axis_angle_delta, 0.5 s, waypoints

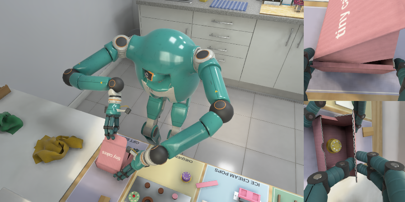R 550 -47 134, 73 22 -65, 67 -1 74, 0, tips 0 -5 145, 12 9 146, -12 9 146. L 599 36 30, 0 -71 -71, -100 0 -1, 126, tips 0 73 146, 12 -71 147, -12 -71 147. Base. Camera 1040 400 931, -66 -32 -68, -40 91 -4

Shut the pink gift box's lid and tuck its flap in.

right position: 0.0 0.0 0.0; rotation: 0.23 -0.97 -0.04 0.9; thumb: 0.0 0.8 -0.3; index: 0.0 -0.7 -0.3; middle: 0.0 -0.7 -0.3
left position: -0.2 -0.1 -0.2; rotation: 0.83 0.09 0.55 0.5; gripper: 10.5; thumb: 0.0 -1.2 0.0; index: 0.0 1.0 0.0; middle: 0.0 0.9 0.0
base: 0.0 0.0 0.0
